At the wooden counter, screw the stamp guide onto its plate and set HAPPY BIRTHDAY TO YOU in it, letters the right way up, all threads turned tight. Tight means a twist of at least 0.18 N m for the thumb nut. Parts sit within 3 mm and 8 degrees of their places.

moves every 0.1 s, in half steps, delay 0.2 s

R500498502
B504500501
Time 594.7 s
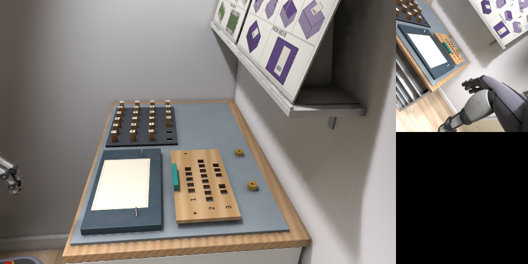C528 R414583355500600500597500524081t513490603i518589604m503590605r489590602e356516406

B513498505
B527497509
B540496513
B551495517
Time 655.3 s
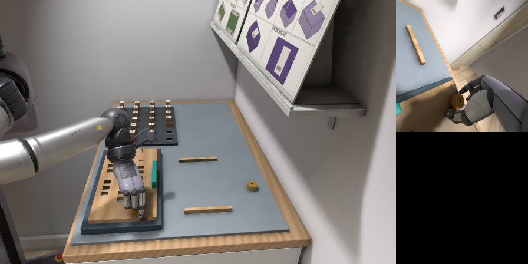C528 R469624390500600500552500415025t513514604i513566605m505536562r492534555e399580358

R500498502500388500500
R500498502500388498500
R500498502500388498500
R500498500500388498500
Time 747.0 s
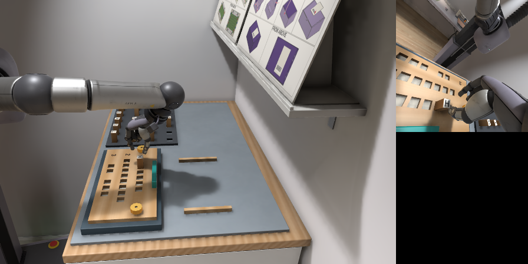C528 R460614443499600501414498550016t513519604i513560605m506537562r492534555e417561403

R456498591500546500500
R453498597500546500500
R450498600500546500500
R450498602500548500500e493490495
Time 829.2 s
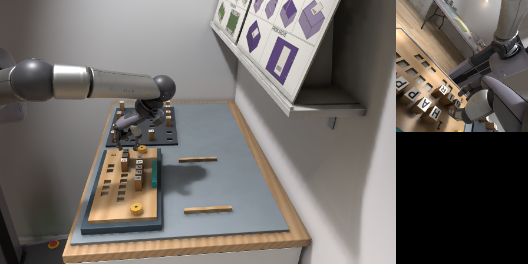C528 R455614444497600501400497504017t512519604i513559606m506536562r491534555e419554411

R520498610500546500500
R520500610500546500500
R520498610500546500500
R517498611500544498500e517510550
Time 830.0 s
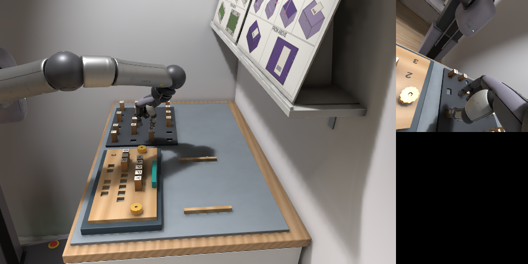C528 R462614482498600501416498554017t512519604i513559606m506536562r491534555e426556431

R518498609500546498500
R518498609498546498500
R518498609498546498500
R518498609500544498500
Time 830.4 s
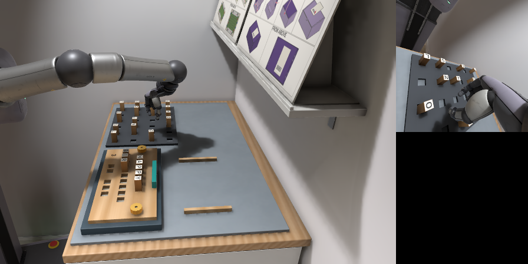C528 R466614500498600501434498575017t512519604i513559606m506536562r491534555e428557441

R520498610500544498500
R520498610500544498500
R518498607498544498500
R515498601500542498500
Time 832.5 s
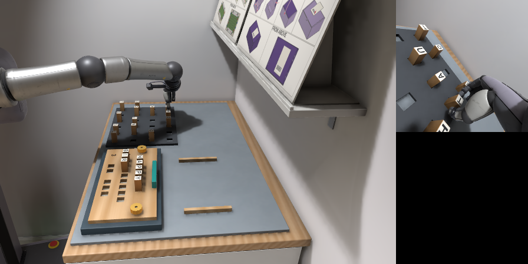C528 R473625538500600500483500599015t512520604i513558606m506536562r491534555e425569469

Rt500504500i500493500
Rt500504500i500494500
R496498499t500502500i500495500
Rt500505499i501494498
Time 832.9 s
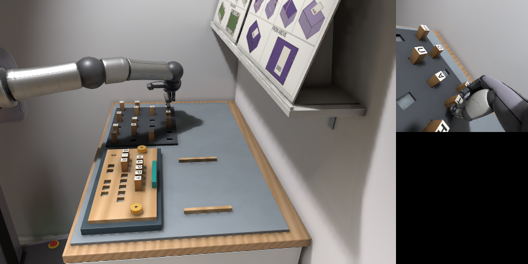C528 R473625539500600500482500598007t512524605i513551606m506536562r491534555e424570470

R498494500t501511497i502489496m500500498r500500498
R498480498t502515495i503485494m500500497
R497458493500498500500r500500497
R494430477500490500500t501516495i502484494m500500497
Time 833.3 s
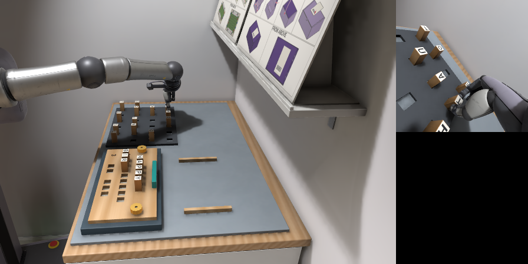C528 R473623538500600500482500598005t513525604i514550606m506537560r491534553e424569469

R489410453500482500500r500500498
R484412424500470500500t502515495m500500497r500500498
R481426399500462500500
R478454384500456500500m500500497r500500498
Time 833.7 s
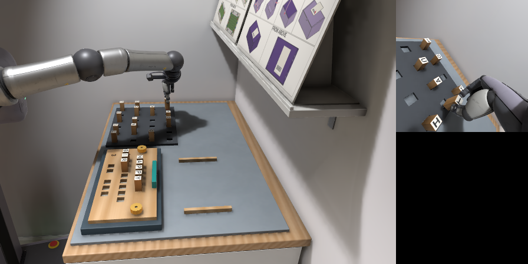C528 R472611532500600500473500596005t512525604i513549606m506537557r491534551e425560463

R477476377500452500500
R475492375500452500500
R477498375498452500500m500501498r500501498e503494413
R477500375498452502500e499500418
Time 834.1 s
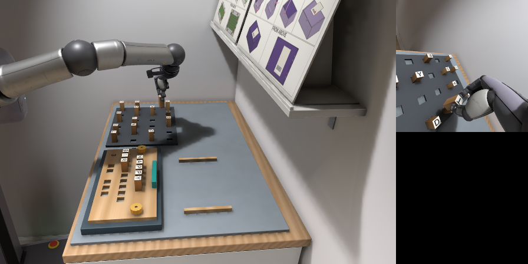C528 R468605509501600501445500584005t513525604i513550606m506537554r491534549e426553447

R477500375498452502500e496498426
R477500375500452502500e491496429
R475500375500452500500r500501499e491496431
R475500375498450500500
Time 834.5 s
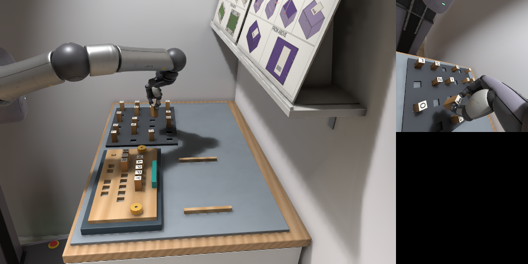C528 R465605487500600501424500565006t513525604i513550606m506538553r491535547e426552433

R475500375498450500500
R477500375498452502500
R477500375498452502500
R477498377498452502500
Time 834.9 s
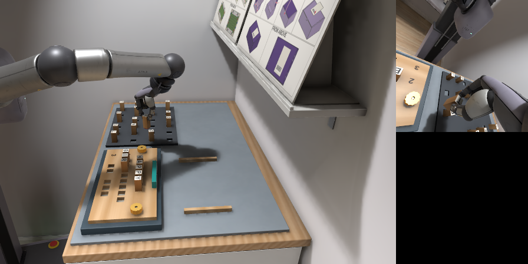C528 R461605468500600501410500544006t513525604i513550606m506538553r491536547e423552421

R477498375498452500500
R477500375498452500500
R477500377498452500500
R477500386500456500500
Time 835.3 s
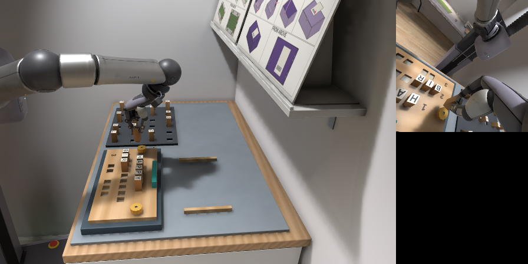C528 R458605447500600500401500517006t513525604i513550606m506538553r491536547e418552411

R479500396500460502500
R485502422498470502500
R489508449498480500500
R495526475498488500500
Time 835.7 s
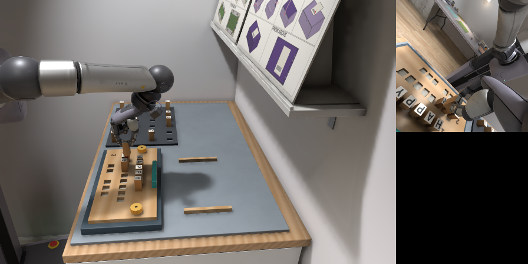C528 R454606427500600501400500491006t513525604i513550606m506538553r491536547e413553401

R498544491e500506498
R498548500
R498540502
R498522502
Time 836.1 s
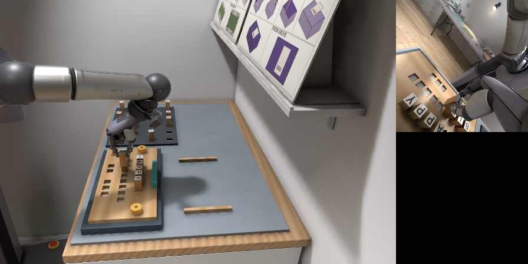C528 R454613425500600500401500488006t513525604i513550606m506538553r491536547e412554400

hold
hold
hold
R498500502
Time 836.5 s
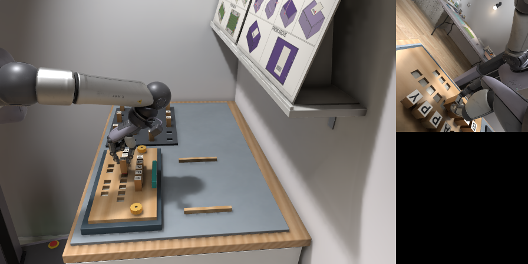C528 R454615425500600500401500488006t513526604i513550606m506538553r491536547e413555400

R498504502
R498508502498498502500
R498512502
R498512502
R498512502500500500500
R498512502
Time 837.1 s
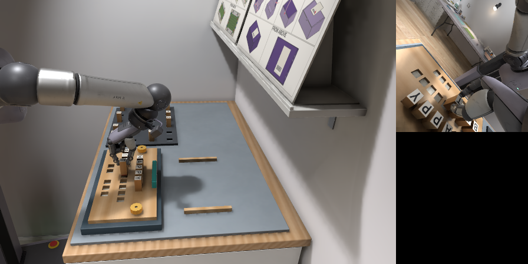C528 R454617425499600499401499487006t513525604i513550606m506538553r491536547e413555401

R498512502
R498512502
R500508502
hold
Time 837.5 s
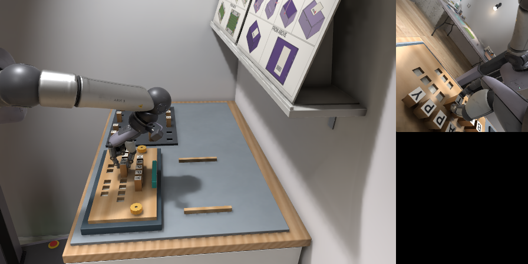C528 R454619425499600499401499487006t513525604i513550606m506538553r491536547e414556401

hold
R498500502
hold
hold
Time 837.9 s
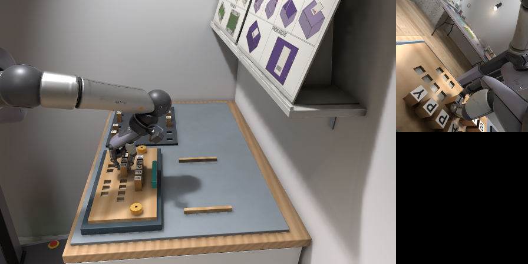C528 R454620425499600499401499487006t513526604i513550606m506538553r491536547e414556401

Rt501509498i502490497
Rt500502500i500498500
Rt500499500i500501500
Rt500498500i499502500
Rt500497499i499503499
Rt500494499i499508499m500500501r500500501
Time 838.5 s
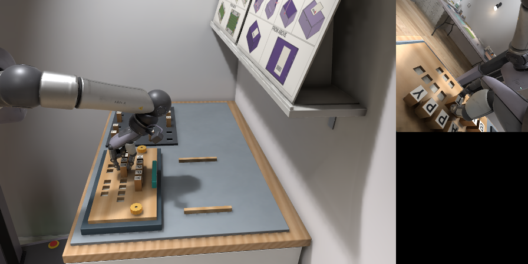C528 R454620425499600499401499487009t512523605i513552606m506538553r491536547e414556401

Rt501494500i500508499m500500502r500499504
Rt500498501i500506500m500499506r500498505
Rm499500505r500498505
Rt500501500m499500505r500499505
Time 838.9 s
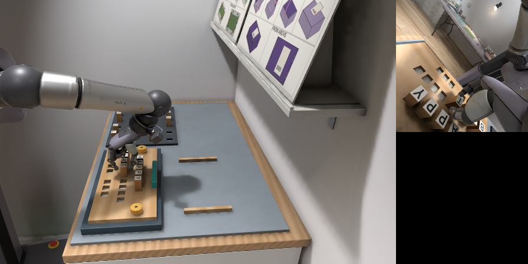C528 R454620425499600499401499487018t513518605i513560605m506537557r492534551e414556401

Rm500500504
Rm500499503
R498490502m500500502
R498476502
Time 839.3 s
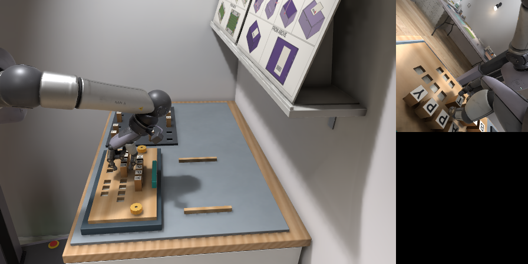C528 R454620425499600499401499487017t512519604i513560605m505536561r492533555e414556401

R498466502m500500501
R498464502
R498472500500504500500
R500484500500510500500
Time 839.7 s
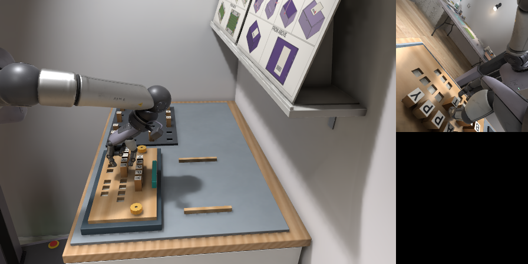C528 R453615425499600499401499487017t512519604i513560606m505536562r491533555e413555401

R500492502500518500500
R500498502500528500500
R498498502500536500500
R498498502500542500500
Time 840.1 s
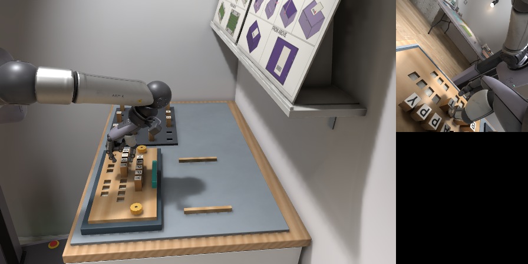C528 R454614425499600500400499496017t512519604i513560606m505536562r491533555e412554400

R498498502500544500500
R498498502500544500500
R498498502500544500500
R500498502500544500500
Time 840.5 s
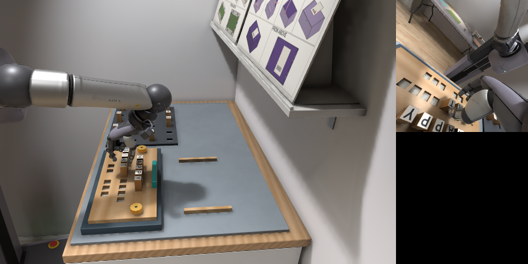C528 R454614425499600500402499521017t512519604i513560606m505536562r491533555e411555398

R500498502500544500500
R498500502500544500500
R498498502500544500500
R498498502500544500500e479516473
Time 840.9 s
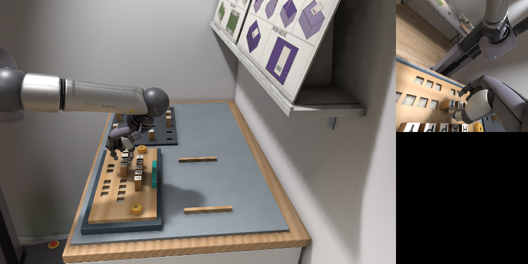C528 R454614425499600500413499549017t512519604i513560606m505536562r491533555e408556395

R498498502500544500500
R500498502500544500500
R498498502500544500500
R498498502500544500500
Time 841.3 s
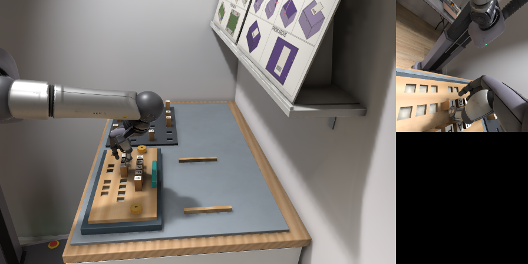C528 R454614425499600500429499570017t512519604i513560606m505536562r491533555e404559390

R498498502500546500500
R497498504500546500500
R495498507500544500500
R491500513500544500500
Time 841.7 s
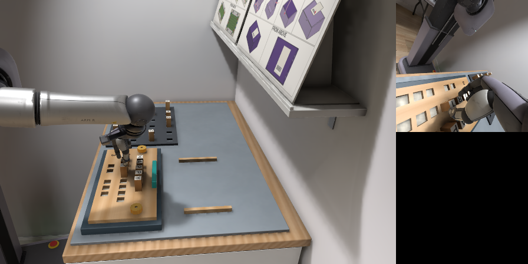C528 R453614425499600501450499587017t512519604i513560606m505536562r491533555e399561385

R486500518500544500500
R483500523500544500500
R481498527500544500500
R477498534500544500500
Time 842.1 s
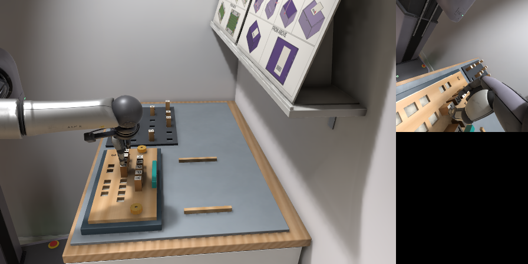C528 R451614428499600501474499597017t512519604i513560606m505536562r491533555e393567380

R474498540500544500500
R473498546500544500500
R470498551500544500500e470552488
R469498557500546500500
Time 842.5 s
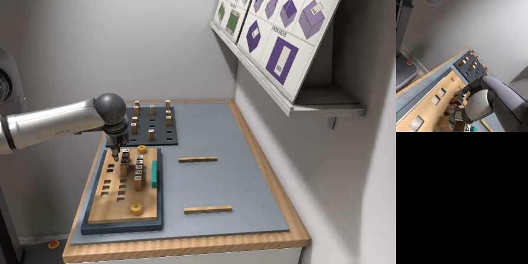C528 R448614434499600501497499600017t512519604i513560606m505536562r491533555e387578377

R468500561500546500500
R470498570500546500500
R473498576500544500500
R478498583500544500500
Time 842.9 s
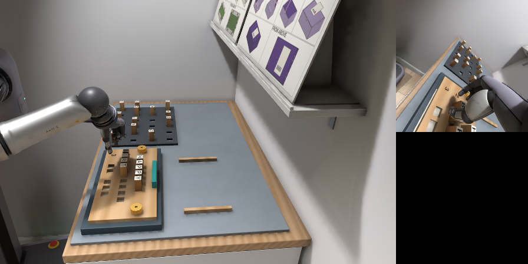C528 R442614445500600500527500596017t512519604i513560606m505536562r491533555e383583376

R485500587500544500500
R493500590502544500500
R502500594502546500500
R510498598502546500500
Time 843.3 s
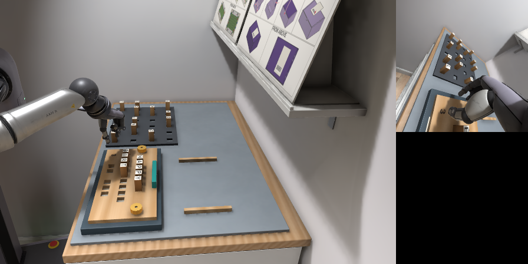C528 R440614460500600500551500586017t512519604i513560606m505536562r491533555e387576377

R519500601500546500500
R529500605500544500500
R538500607502544500500
R548500611502544500500
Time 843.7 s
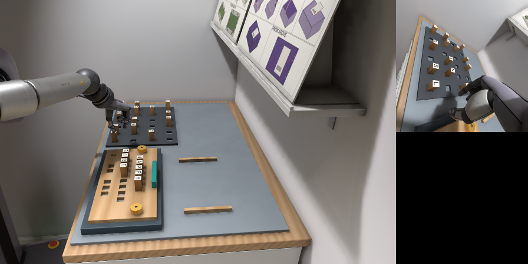C528 R443614474500600499570501572017t512519604i513560606m505536562r491533555e401555389

R555498615502546500500
R565498618502546498500
R571498620500546498500
R576498621500544498500
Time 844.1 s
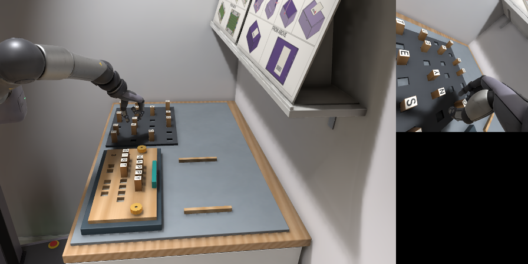C528 R452614493499600500586501551017t512519604i513560606m505536562r491533555e414542413

R581498620500544498500
R582498616500542498500
R576498604500540498500e519536634
R559498583500532498500
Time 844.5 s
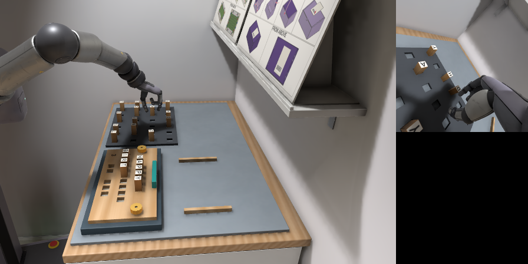C528 R468614516500600499597500525017t512519604i513560606m505536562r491533555e421542440

R540500555502522500500
R521506527
R508520510
R502540502
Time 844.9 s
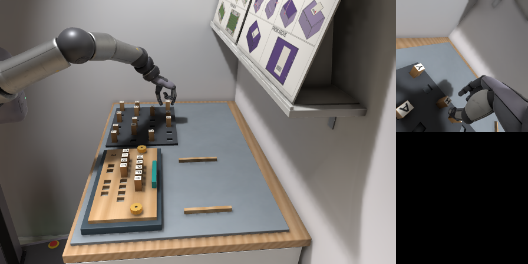C528 R475615525499600500599501513017t512519604i513560606m505536562r491533555e423548455

R500552500
R498550500
R498536500
hold
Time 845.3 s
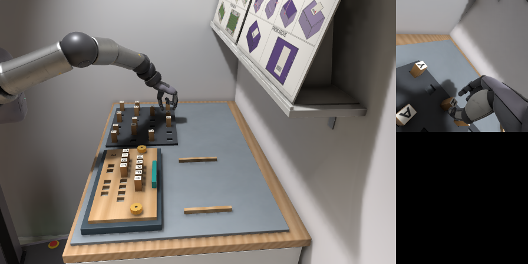C528 R475623526499600500599500512017t512519604i513560606m505536562r491533555e424551457

R498506500
hold
hold
Rt500505500i500494500
R498498500498496498500
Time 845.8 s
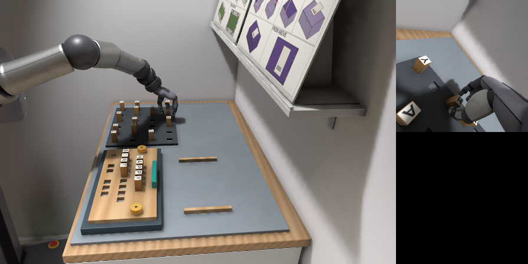C528 R475625525500600500599500512017t512519604i513560606m505536562r491533555e424552457

Ri500494500
Rt500504500i500494500
R498498502500500500500t500504500i501494500
Ri501494500
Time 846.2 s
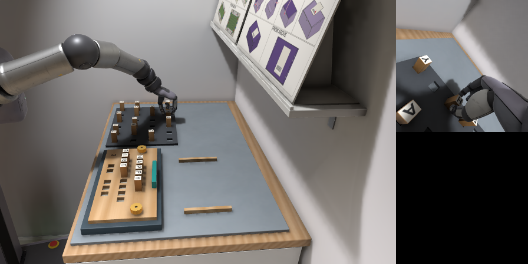C528 R475625525500600500599500514008t513524604i513553606m505536562r491533555e424552457

Rt500502499i500496498
R498496500t501508498i501491497m500500498r500501499
R496482499500498500500t501514496i502487495m500500497r500500497
R497460495500496500500t501515495i502487495e498486479
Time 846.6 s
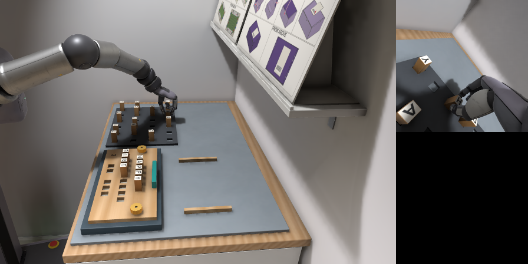C528 R475625525500600500599500514006t513524604i513550605m505537562r491534555e424552457

R495430483500484500500t501515495i502486495m500500497r500500498
R492410466500472500500t502515495r500500498
R489410443500454500500m500500497r500500498
R484426426500438500500t502514496r500500498
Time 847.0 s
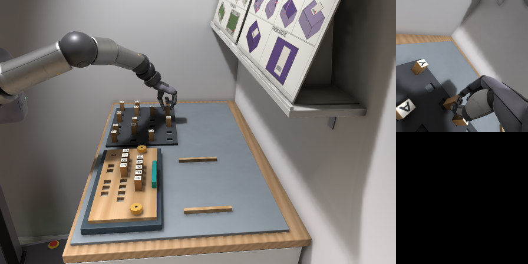C528 R474613522500600500597500525005t513526604i513550605m505537558r491534551e423547451

R482454415500428500500e494502360
R481476411500424500500m500500498r500501498e494526362
R481492411500424500500e491544370
R481498411500422500500e486554383
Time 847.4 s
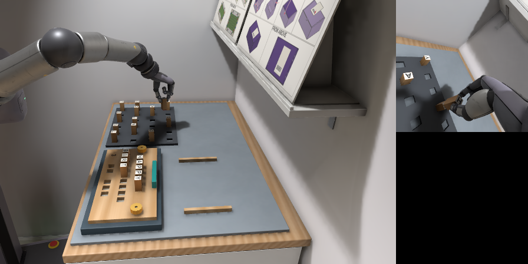C528 R471605507500600500579500562005t513526604i513550605m505537556r491534549e422545429

R481500411500422500500m500500498r500501499e483560397
R481500409500422500500e481560411
R481500409500422500500e481558427
R483498411500422500500m500501499r500501499e482552444
